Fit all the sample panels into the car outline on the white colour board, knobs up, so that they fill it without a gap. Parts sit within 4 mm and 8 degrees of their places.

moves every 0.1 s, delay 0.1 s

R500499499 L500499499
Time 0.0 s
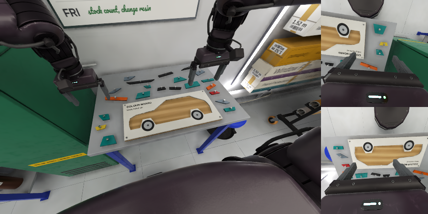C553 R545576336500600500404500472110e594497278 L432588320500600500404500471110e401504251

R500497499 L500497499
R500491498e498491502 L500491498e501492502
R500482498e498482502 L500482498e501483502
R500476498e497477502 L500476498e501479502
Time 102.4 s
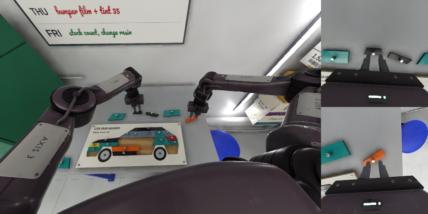C553 R555657344500600500599500488023e605553301 L460656359500600499600500503023e443561289

L498499496501500500500
hold
R500499499
R499502499 L499503497
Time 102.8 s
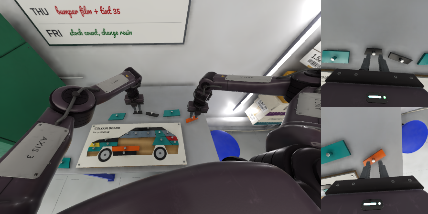C553 R555657345500600501599500488023e606553301 L460656359500600500600500503023e443560290

R498510500 L497512497
R497516501 L496518497
R498515501 L498516497
R499510499 L499509497
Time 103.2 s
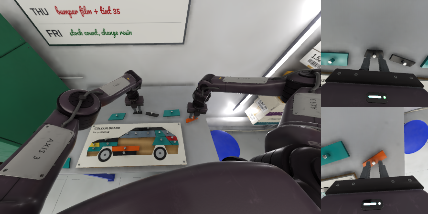C553 R555662345500600500599500488023e604556303 L459662359500600500600500503023e446566289

L499503496
R500499498500500500500
hold
R499499499
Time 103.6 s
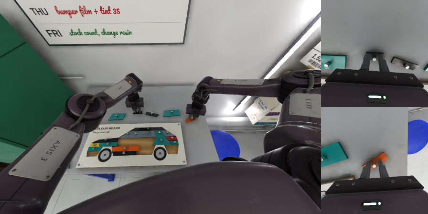C553 R555664345500600500599500488023e603556303 L459664359500600500600500503023e447566289

hold
hold
R499499499
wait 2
R499499499500500500476 L499499496500500500476
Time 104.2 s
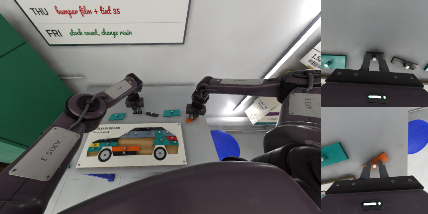C553 R555664345500600500599500488023e603556303 L459664359500600500600500503023e447566289

hold
hold
L499498496
hold
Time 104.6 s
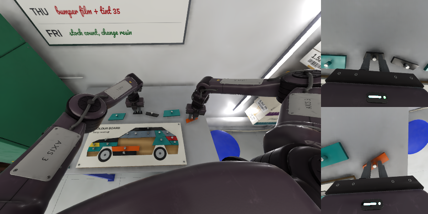C553 R554664345500600500599500488013e603556303 L459664359500600500600500503017e448567289

hold
R499498498 L499498496
R499487498 L499487496
R499473498500499500500 L498473495500498500500
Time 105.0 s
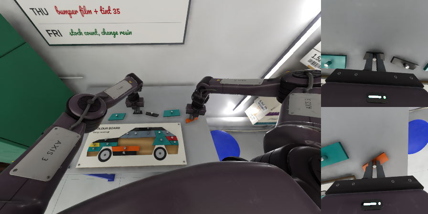C553 R554662345500600500599500488011e604555303 L460662359500600500600500503010e446565289

R492468494500489500500 L492468489500488500500
R483471487500477500500 L487472479499474500500
R471479480500466500500 L478479469499461499500
R462486474500457500500 L472486461500452499500
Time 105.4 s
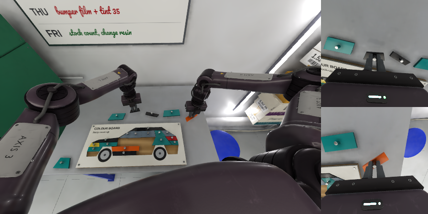C553 R549651342499600500599501512011e605552302 L456651354500600500595500530010e433557289

R455493469500454499500e477489519 L467493455500448500500
R452497466500453500500 L465497451499446500500e446503472
R450499465500452500500 L464499449499445500500e452488469
R449500464500452500500 L463500447499444500500e455485466
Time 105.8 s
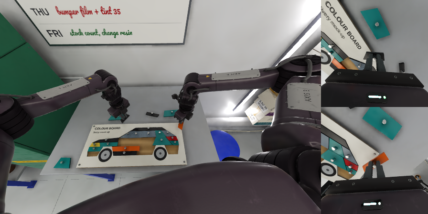C553 R527649327500600500560500580011e593548311 L440649332500600501536499593010e400555274

R449499464500451500500 L463500446499444500500e459486462
R448499463499451500500 L462501445499444500500e462493457
R447499463499451500500 L462500446499444499500e463501450
R448500464500451501500 L462501446499443500500e467507447
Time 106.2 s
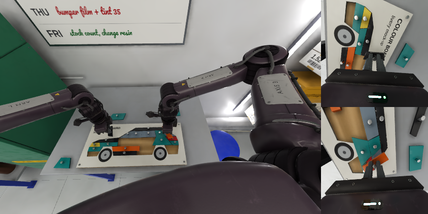C553 R505649311501600500489500599011e569547321 L423649309500600500453500588010e382552254

R451500466500451501500 L465500451499443500500e475505448
R456501469500451500500 L469502455500444500500
R466505475500455500500 L476506463499448500500
R477509483499461501500 L483510475499455500500
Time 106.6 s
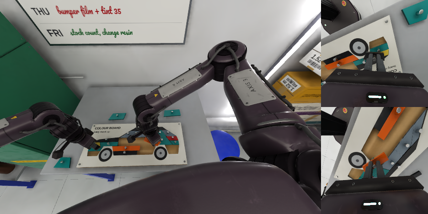C553 R486650298501600501425500567011e546546322 L410650290500600500403500523010e374554232

R488509491499474501500 L492508487500470501500
R497504497500489500500 L499503496500488501500
hold
L501499499500500500500
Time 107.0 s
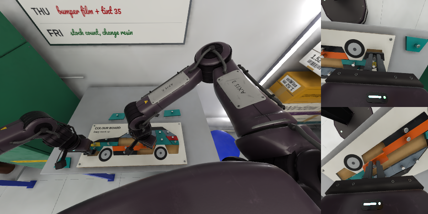C553 R482652295500600500412500547011e541546321 L407652286500600500400500497010e373556228

hold
hold
L501499500
R502499500 L502499502
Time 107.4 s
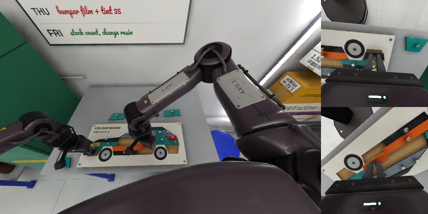C553 R482652295500600500412500547011e541546321 L407652286500600500400500497010e373556228

R503499500 L503499502
L503499501
hold
hold
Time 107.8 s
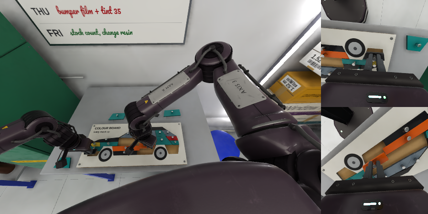C553 R482652295500600500412500547011e541546321 L408652287500600500400500497010e373556229

R500503497500500502500 L499508499487501504500e509499538
R499507496500500503500 L498516499477501508500e521500569
R501508499500500503500 L500514502483501507500
R502507500500500504500 L501509501
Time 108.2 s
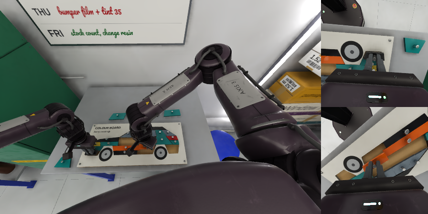C553 R482654295498600500412498547011e542548322 L407657288493598480400493499010e377556243

R501506497500500504500 L502504499
R500505496500500503500 L502501499502500500500
R501507498 L501503499511501501500
R501509501500500501500 L501502499519501502500
